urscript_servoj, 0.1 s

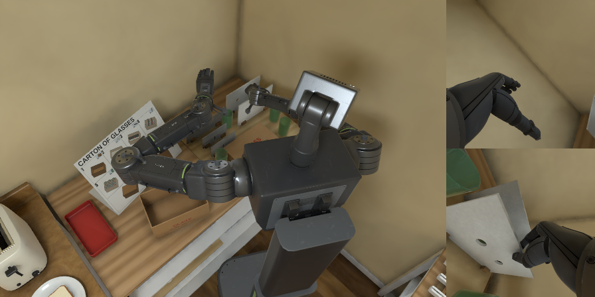R joints 65 2 -89 33 17 -41 36, 732 -103 1010, 31 -49 -82, 91 40 11, 0, tips 13 31 104, 14 44 105, 5 37 56, -8 33 51, -18 33 45. L joints 59 59 -67 128 -3 -51 78, 566 145 1288, 71 -20 -67, -65 18 -74, 81, tips 13 10 103, 18 -89 104, 3 -90 105, -10 -90 102, -24 -88 86. Torso joints 934. Base. Camera -378 305 2173, 58 -13 -81, -21 -98 0
servoj([1.1313, 0.0373, -1.5471, 0.5820, 0.2916, -0.7227, 0.6303]) # right
rq_move(255) # right
set_thumb([0.013, 0.031, 0.104]) # right
set_index([0.014, 0.044, 0.105]) # right
set_middle([0.005, 0.037, 0.056]) # right
set_ring([-0.008, 0.033, 0.051]) # right
set_little([-0.018, 0.033, 0.045]) # right
servoj([1.0363, 1.0345, -1.1721, 2.2420, -0.0499, -0.8880, 1.3618]) # left
rq_move(0) # left
set_thumb([0.013, 0.010, 0.103]) # left
set_index([0.018, -0.089, 0.104]) # left
set_middle([0.003, -0.090, 0.105]) # left
set_ring([-0.010, -0.090, 0.102]) # left
set_little([-0.024, -0.088, 0.086]) # left
set_torso([0.934])
set_base([0.000, 0.000, 0.0000])

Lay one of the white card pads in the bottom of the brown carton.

set_thumb([0.016, 0.051, 0.095]) # right
set_index([0.018, 0.025, 0.096]) # right
set_middle([0.005, 0.037, 0.054]) # right
set_ring([-0.008, 0.033, 0.049]) # right
set_little([-0.018, 0.034, 0.043]) # right
servoj([1.0353, 1.0344, -1.1716, 2.2420, -0.0516, -0.8876, 1.3632]) # left
rq_move(8) # left
set_index([0.016, -0.089, 0.104]) # left
set_middle([0.003, -0.062, 0.100]) # left
set_ring([-0.010, -0.073, 0.103]) # left
set_little([-0.023, -0.081, 0.089]) # left
set_base([0.000, 0.000, -0.0004])
